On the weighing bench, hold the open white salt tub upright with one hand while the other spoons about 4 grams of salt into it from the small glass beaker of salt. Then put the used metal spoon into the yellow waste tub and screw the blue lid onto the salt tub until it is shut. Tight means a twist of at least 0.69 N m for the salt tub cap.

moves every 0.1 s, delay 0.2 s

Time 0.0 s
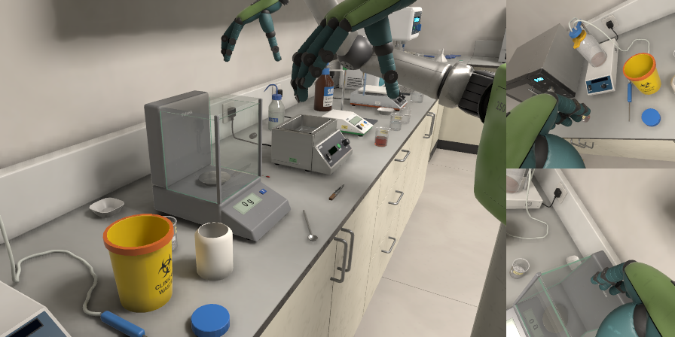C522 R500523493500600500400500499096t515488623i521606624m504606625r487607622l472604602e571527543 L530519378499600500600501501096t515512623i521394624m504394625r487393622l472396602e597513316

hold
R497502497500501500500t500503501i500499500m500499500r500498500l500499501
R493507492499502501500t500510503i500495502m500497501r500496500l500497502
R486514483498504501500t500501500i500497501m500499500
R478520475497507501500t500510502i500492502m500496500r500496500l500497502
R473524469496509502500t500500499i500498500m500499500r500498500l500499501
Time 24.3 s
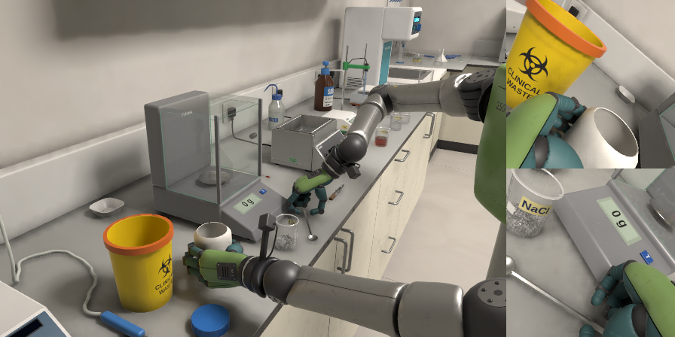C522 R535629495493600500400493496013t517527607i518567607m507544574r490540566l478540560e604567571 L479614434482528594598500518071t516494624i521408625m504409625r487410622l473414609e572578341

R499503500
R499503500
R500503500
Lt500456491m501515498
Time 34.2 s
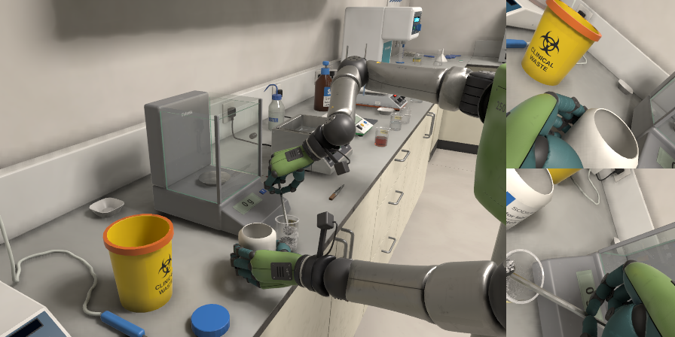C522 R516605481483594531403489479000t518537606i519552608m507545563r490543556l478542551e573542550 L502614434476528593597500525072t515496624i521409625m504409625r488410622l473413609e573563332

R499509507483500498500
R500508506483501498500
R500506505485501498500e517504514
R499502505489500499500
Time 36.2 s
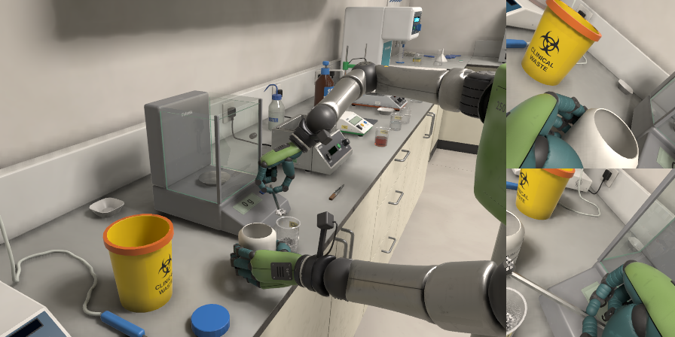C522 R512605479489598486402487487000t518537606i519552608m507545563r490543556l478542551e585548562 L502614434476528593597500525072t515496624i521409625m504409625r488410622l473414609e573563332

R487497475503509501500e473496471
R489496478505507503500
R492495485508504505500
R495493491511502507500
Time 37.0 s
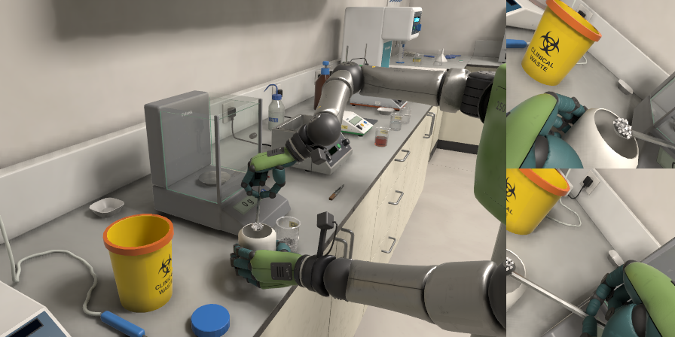C522 R503600464476597505403476500000t518537606i519552608m507545563r490543556l478542551e568545542 L502614434476528593597500525072t515496624i521409625m504409625r488410622l473413609e573563332

R500492494515496509500e492488484
R500492494515495508500
R499491493515494507500
R499491492515494507500
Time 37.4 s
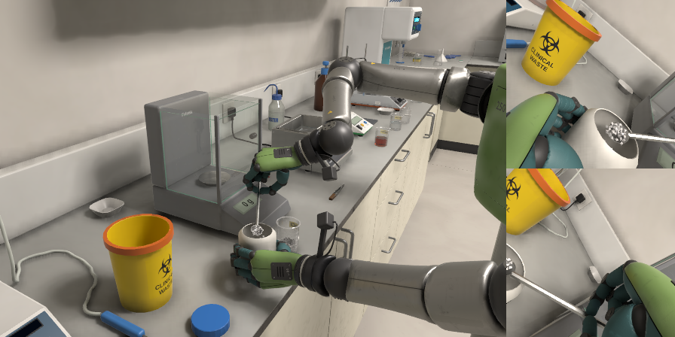C522 R502596462461588527408463487000t518537606i519552608m507545563r490543556l478542551e564541535 L502614434476528593597500525072t515496624i521409625m504409625r488410622l473413609e573563332

R499492492514494507500
R499492491514493506500
R500493490515493506500e495488483
R500493490515494507500
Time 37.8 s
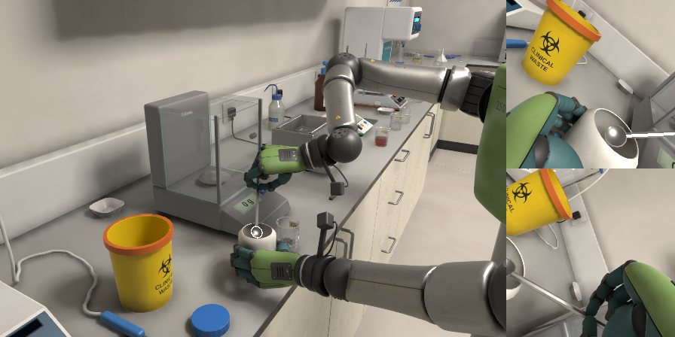C522 R501592460450577540414458472000t518537606i519552608m507545563r490543556l478542551e561538529 L502614434476528593597500525072t515496624i521409625m504409625r488410622l473413609e573563332

R501494490514494507500
R501495490513494506500
R501496492510495504500
R501497495506497503500
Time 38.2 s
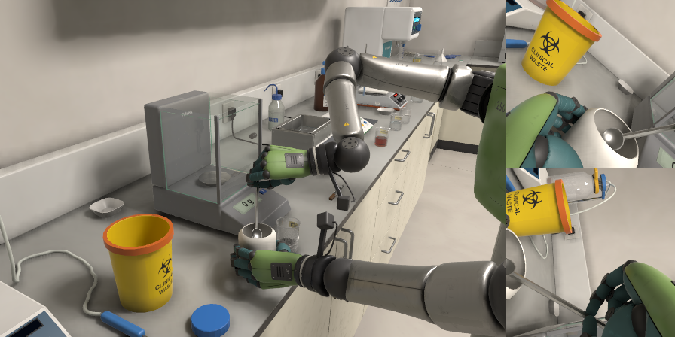C522 R501588456437559551422459452000t518537606i519552608m507545563r490543556l478542551e559533522 L502614434476528593597500525072t515496624i521409625m504409625r488410622l473413609e573563332

R501494497504500501500
R500488498502502499500 Lt500470497m501510499r499505500
R500480498503503497500e502484494
R501476499505505497500e502480491
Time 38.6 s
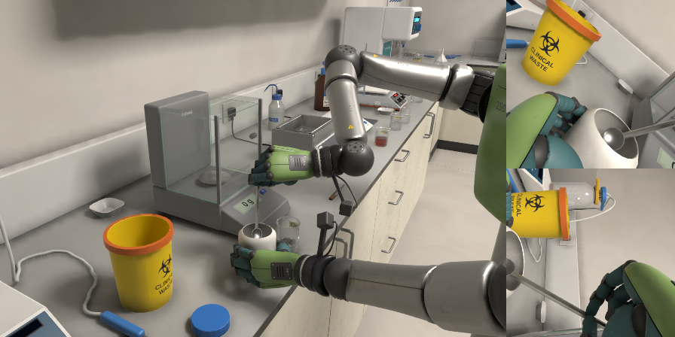C522 R501586454434552554425461446000t518537606i519552608m507545563r490543556l478542551e558532518 L502614434476528593597500525072t515496624i521409625m504409625r488410622l473413609e573563332

R505479500507507496500
R509484501509508494500
R512489504511510494500
R513493505512511494500
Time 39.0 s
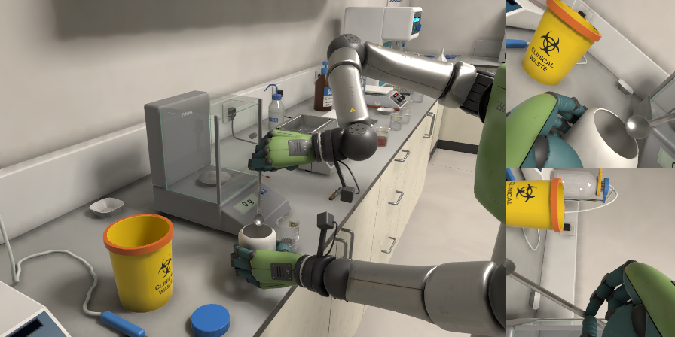C522 R503576454442550564419470450000t518537606i519552608m507545563r490543556l478542551e559525514 L502614434476528593597500525072t515496624i521409625m504409625r487410622l473413609e573563332

R513496505512511493500
R513497506512511493500
R512498506512511494500
R512502507511510494500e499498482
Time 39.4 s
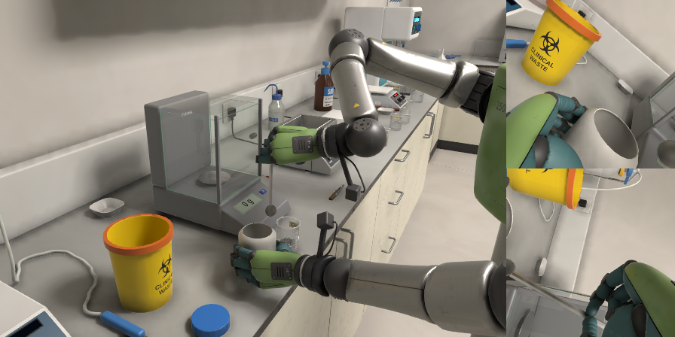C522 R509573456456544579410485459000t518537606i519552608m507545563r490543556l478542551e558521507 L502614434476528593597500525072t515496624i521409625m504409625r487410622l473413609e573563332

R513509510509508496500
R514515513506505497500
R511517512503503498500
R508514509
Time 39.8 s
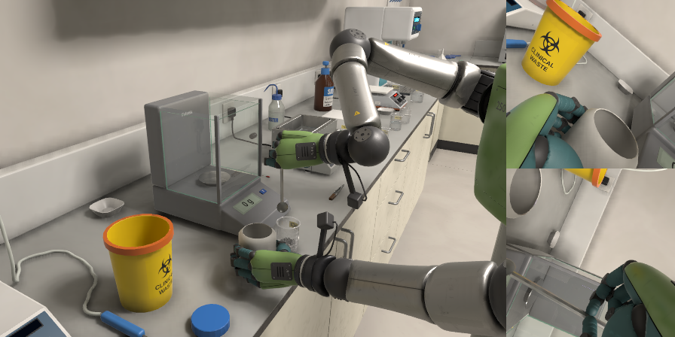C522 R516575461473532591404499472000t518537606i519552608m507545563r490543556l478542551e558521501 L502614434476528593597500525072t515496624i521409625m504409625r487410622l473413609e573563332

R504508504
hold
hold
hold
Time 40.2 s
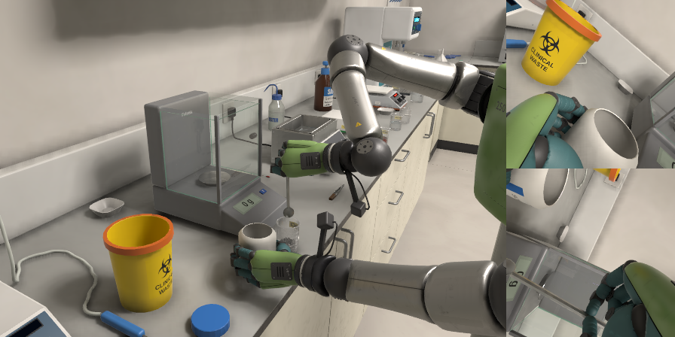C522 R519580464475530592404500473000t518537606i519552608m507545563r490543556l478542551e557524502 L502614434476528593597500525072t515496624i521409625m504409625r487410622l473413609e573563332

R500503500
R500508500
R499516500501500500500
R499522500e497511493
R500525501e497513493
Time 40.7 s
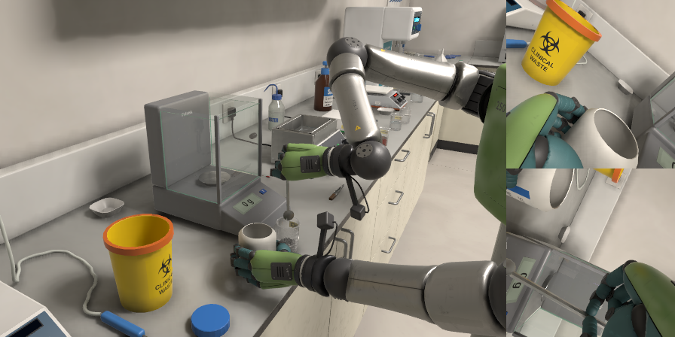C522 R519581464475531592404500473000t518537606i519552608m507545563r490543556l478542551e557526502 L502614434476528593597500525072t515496624i521409625m504409625r487410622l473414609e573563332

R500525501
R500523502
R500519502499500500500
R500515502496500500500
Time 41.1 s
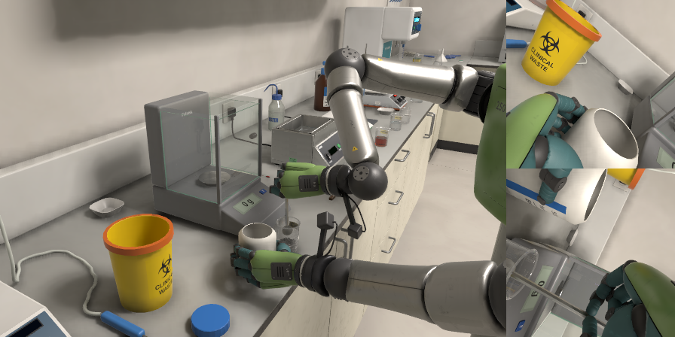C522 R518593465475530592404501473000t518537606i519552608m507545563r490543556l478542551e555532499 L502614434476528593597500525072t515496624i521409625m504409625r487410622l473413609e573563332

R500512502493500499500
R500508503490500499500
R500505505487500498500
R499505505486500498500e503499523
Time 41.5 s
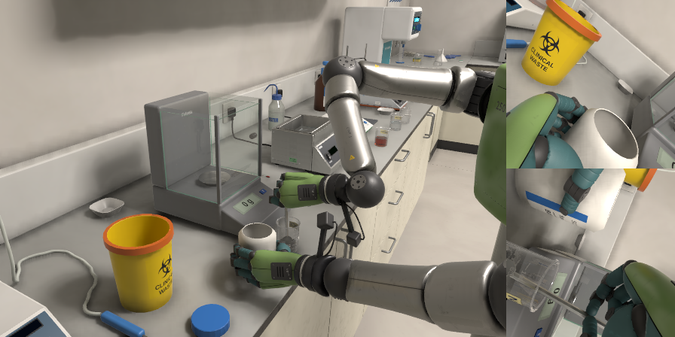C522 R518599465475537590404499474000t518537606i519552608m507545563r490543556l478542551e555536501 L502614434476528593597500525072t515496624i521409625m504409625r487410622l473413609e573563332

R499505505486500498500
R500504505486500498500
R499503507486500498500 Lr501505500
R499500509486500499500
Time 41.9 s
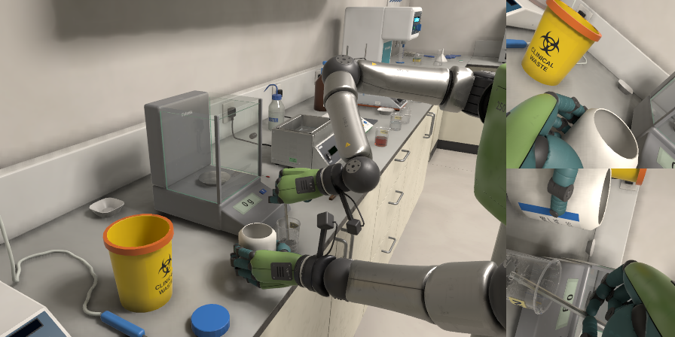C522 R518602467476555580404497474000t518537606i519552608m507545563r490543556l478542551e556537510 L502614434476528593597500525072t515496624i521409625m504409625r487410622l473413609e573563332

R499497510487500499500
R499497512486500498500
R498498513485500498500e514498533
R498500514484500498500
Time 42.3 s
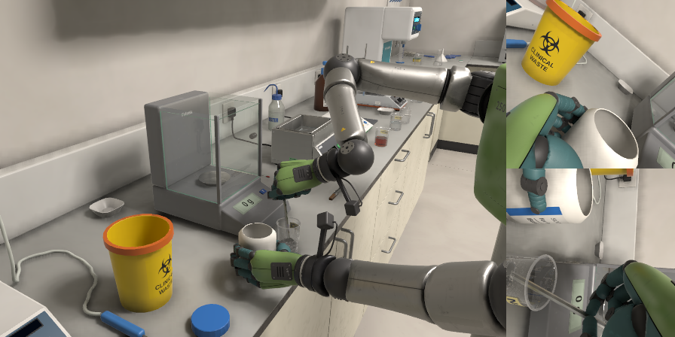C522 R518603470477569569403494475000t518537606i519552608m507545563r490543556l478542551e559538523 L502614434476528593597500525072t515496624i521409625m504409625r488410622l473413609e573563332

R498501513483500498500
R498504513482501497500
R498506513482501497500
R499508511482500498500
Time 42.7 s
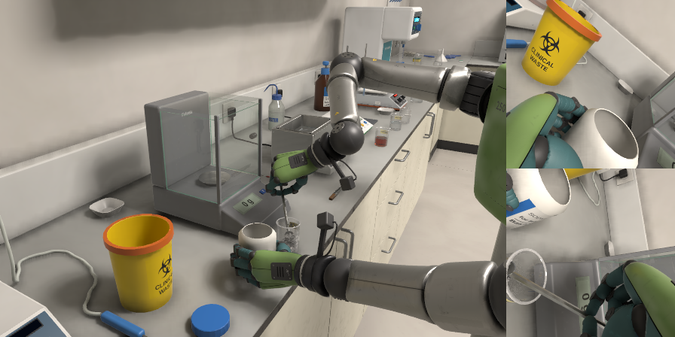C522 R517603476480586547403491477000t518537606i519552608m507545563r490543556l478542551e566538538 L502614434476528593597500525072t515496624i521409625m504409625r488410622l473414609e573563332

R500509510481500498500
R499509509481500498500e523509526
R499510508482500498500
R499509506483500498500
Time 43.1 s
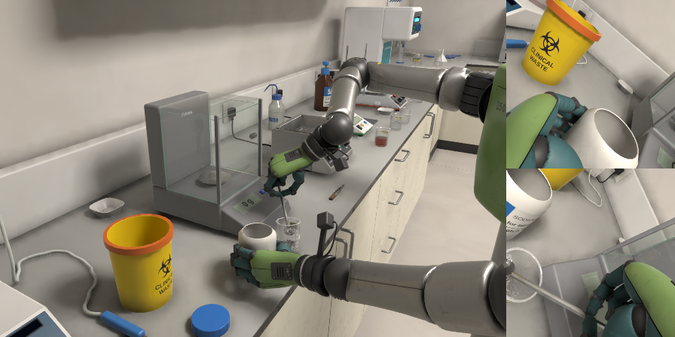C522 R516607479484596521403489480000t518537606i519552608m507545563r490543556l478542551e575543552 L502614434476528593597500525072t515496624i521409625m504409625r488410622l473413609e573563332

R499507506484500498500
R500502506488500498500
R500499505491500499500
R499497503494500500500
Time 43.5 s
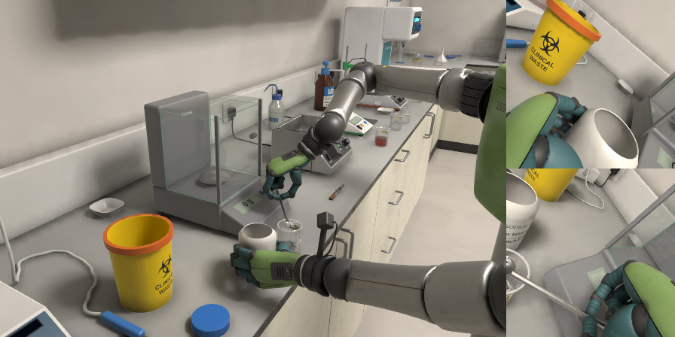C522 R516611481488599497402487483000t518537606i519552608m507545563r490543556l478542551e584547561 L502614434476528593597500525072t515496624i521409625m504409625r488410622l473413609e573563332

R499497503496500500500t503515492i503486489
hold
hold
hold
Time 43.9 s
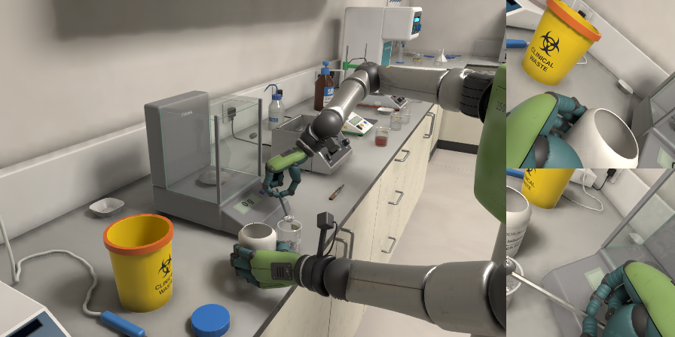C522 R516609482488599489402487484000t518537606i519552608m507545563r490543556l478542551e589548565 L502614434476528593597500525072t515496624i521409625m504409625r488410622l473413609e573563332

hold
hold
hold
hold
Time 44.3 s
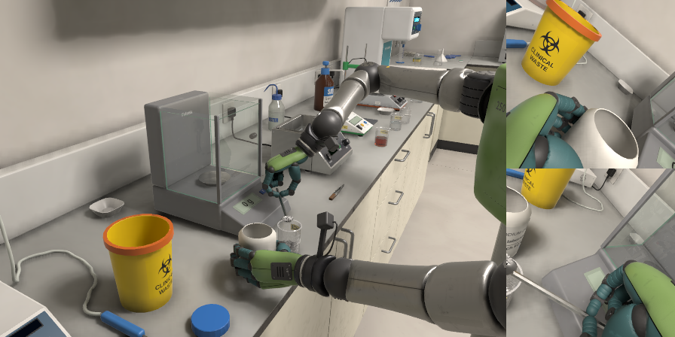C522 R516609482488599489402487484000t518537606i519552608m507545563r490543556l478542551e589548565 L502614434476528593597500525072t515496624i521409625m504409625r488410622l473413609e573563332

R500498500502500500500
R501496500505500500500
R501494499508500501500
R501492498510500501500 Lt502470497m500510499
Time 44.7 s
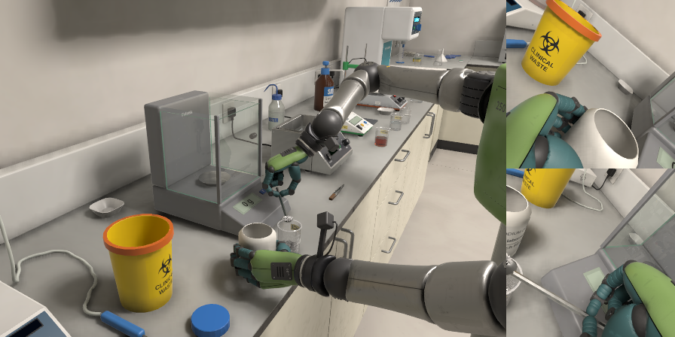C522 R516609483488599491402487484000t518537606i519552608m507545563r490543556l478542551e588548565 L502614434476528593597500525072t515496624i521409625m504409625r488410622l473413609e573563332

R501491497512500501500
R501490496513500502500e485488487
R501491495512500502500e485488486
R501492496511500501500
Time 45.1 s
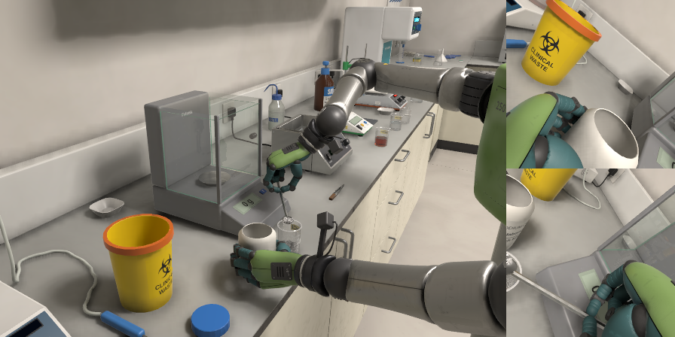C522 R516605482486599507402488482000t518537606i519552608m507545563r490543556l478542551e584545561 L502614434476528593597500525072t516496624i521409625m504409625r488410622l473413609e573563332

R501494497509500501500
R500496498506500501500
R500498499
hold
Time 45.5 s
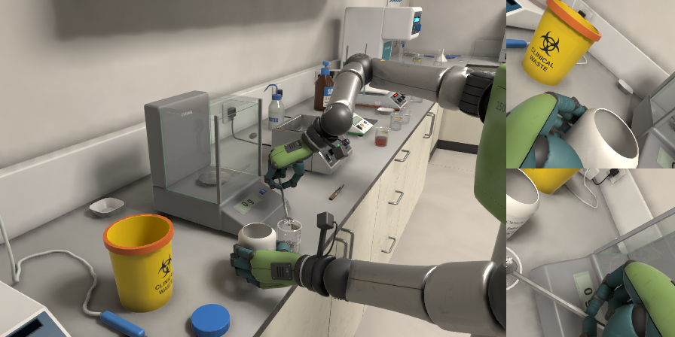C522 R517602481484596522403488480000t518537606i519552608m507545563r490543556l478542551e579541556 L502614434476528593597500525072t516496624i521409625m504409625r488410622l473413609e573563332

hold
hold
hold
hold
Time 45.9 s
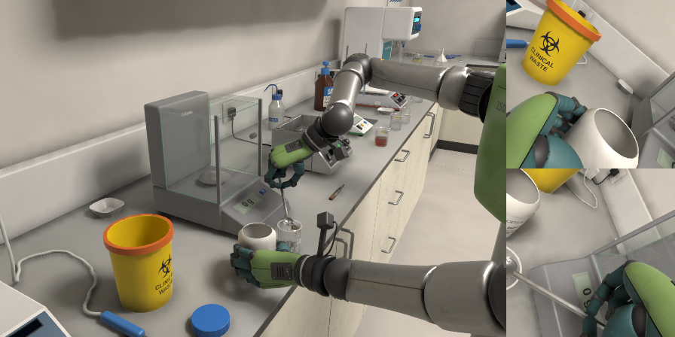C522 R517602481484596523403488480000t518537606i519552608m507545563r490543556l478542551e578541555 L502614434476528593597500525072t516496624i521409625m504409625r488410622l473413609e573563332

hold
hold
hold
R500498499503500500500 Lt500470497
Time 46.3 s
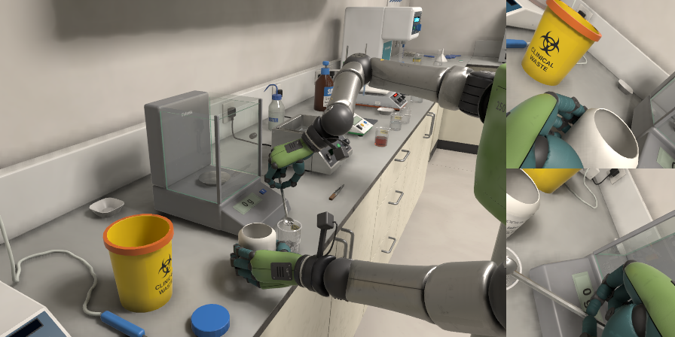C522 R517602481484596523403488480000t518537606i519552608m507545563r490543556l478542551e578541555 L502614434476528593597500525072t516496624i521409625m504409625r488410622l473413609e573563332

R500495497506500501500
R501491493511500501500
R501489492515500502500
R501489489517500502500
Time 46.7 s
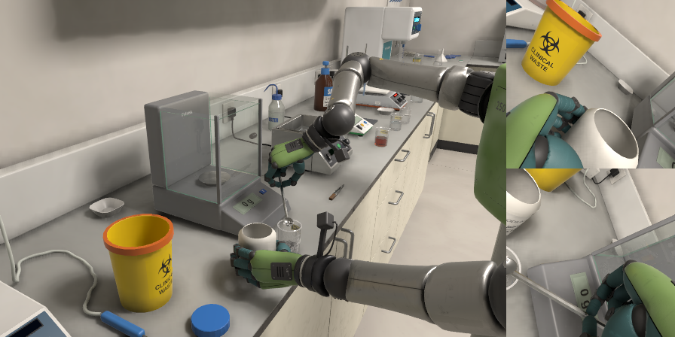C522 R517600481483594529403489479000t518537606i519552608m507545563r490543556l478542551e576540553 L502614434476528593597500525072t515496624i521409625m504409625r488410622l473413609e573563332

R501488488518500502500e479483467
R501488487518500502500
R501489486518500502500
R501491486518500502500
